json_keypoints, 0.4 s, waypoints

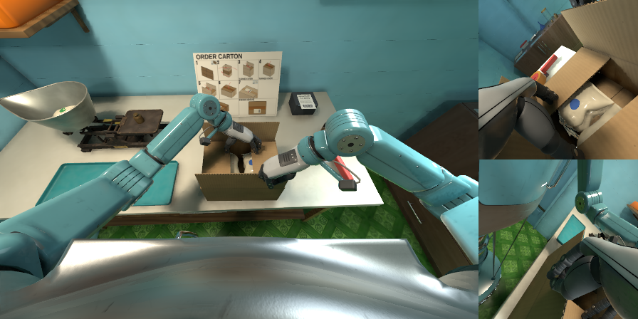R 289 -95 218, 0 0 -100, -1 100 0, 0, tips 13 42 122, 23 50 126, 3 51 125. L 453 -9 142, 0 0 -100, -1 100 0, 96, tips 15 8 123, 21 -104 125, 4 -106 125. Base. Head 0 58. Camera 109 0 638, 52 0 -85, 0 -100 0
{"right": {"points": [289.2, -94.9, 337.5, 289.1, -104.7, 217.5, 288.9, -84.7, 217.5], "thumb": [13.2, 42.5, 121.5], "index": [23.5, 50.5, 125.6], "middle": [3.4, 51.1, 125.2]}, "left": {"points": [453.0, -9.2, 262.1, 452.7, 48.7, 142.0, 453.6, -67.3, 142.1], "thumb": [15.4, 8.3, 122.8], "index": [21.0, -104.2, 124.7], "middle": [3.9, -106.2, 125.1]}, "base": [0.0, 0.0, 0.000], "head": [0.000, 1.019]}

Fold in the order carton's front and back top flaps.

{"right": {"points": [357.8, -94.4, 299.0, 358.0, -104.1, 179.0, 357.7, -84.1, 179.1], "thumb": [12.2, 42.3, 122.6], "index": [22.5, 49.5, 125.6], "middle": [3.4, 51.1, 125.1]}, "left": {"points": [453.4, -8.9, 259.9, 452.7, 49.2, 140.0, 453.7, -66.8, 139.9], "thumb": [16.2, 7.0, 123.3], "index": [21.0, -105.7, 124.4], "middle": [4.9, -106.2, 125.1]}, "head": [0.001, 1.019]}
